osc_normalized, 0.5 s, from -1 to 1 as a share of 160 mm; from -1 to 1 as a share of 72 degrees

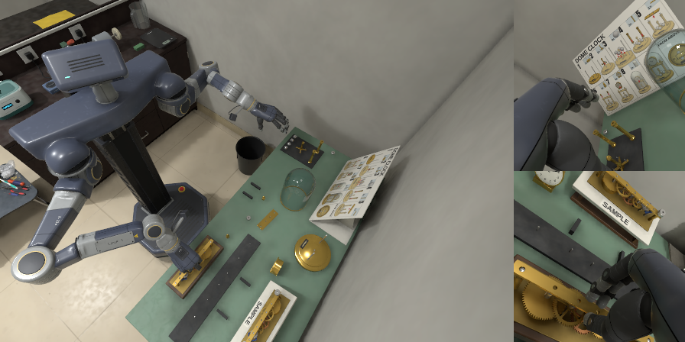R 510 -178 89, 6 2 -100, 100 -3 6, 10, tips 15 31 125, 24 56 126, 7 56 126, -10 41 59, -22 41 53. L 439 418 257, 35 20 -91, -89 -21 -39, 96, tips 15 12 123, 21 -106 124, 4 -106 125, -13 -107 122, -28 -104 102. Base. Camera 780 -259 1108, -27 46 -85, 80 59 7

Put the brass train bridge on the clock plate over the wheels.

[-0.004, -0.002, -0.042, 0.000, 0.000, 0.000, 1.00, 0.000, -0.008, 0.003, 0.000, 0.000, 0.000, 0.000, 0.000, 0.000, 0.000, 0.000, 0.000, 0.000, 0.000, 0.000, 0.000, 0.000, 0.000, 0.000, 0.000, 0.000, -1.00, 0.000, 0.000, 0.000, 0.000, 0.000, 0.000, 0.000, 0.000, 0.000, 0.000, 0.000, 0.000, 0.000, 0.000, 0.000, 0.000, 0.000, 0.000]
